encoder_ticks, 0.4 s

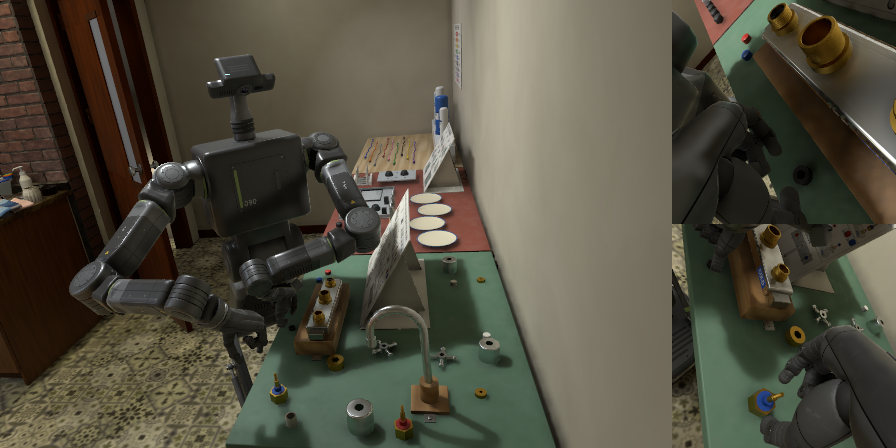R joints 49 47 -49 92 98 -85 -69, 419 -203 132, 0 0 -100, -23 97 0, 21, tips 15 22 124, 15 73 126, 6 44 74, -10 40 66, -22 39 59. L joints 62 -4 -102 91 -89 104 55, 200 -31 31, -1 0 -100, 69 -72 -1, 19, tips 17 -23 106, 17 -71 108, 6 -43 74, -10 -40 66, -22 -39 60. Torso joints 375. Base. Camera 1289 -378 747, -84 41 -36, 47 88 -11
2606,2580,1490,3100,3160,1080,1267,21,15,22,124,15,73,126,6,44,74,-10,40,66,-22,39,59,2749,2004,891,3083,1040,3233,2675,19,17,-23,106,17,-71,108,6,-43,74,-10,-40,66,-22,-39,60,375,0,0,2048

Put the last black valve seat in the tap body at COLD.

2605,2578,1489,3098,3159,1081,1265,21,15,22,124,15,72,125,6,44,75,-10,40,66,-21,39,59,2741,2006,894,3082,1027,3236,2671,19,17,-23,106,17,-71,108,6,-43,74,-10,-40,66,-21,-39,60,376,0,0,2048
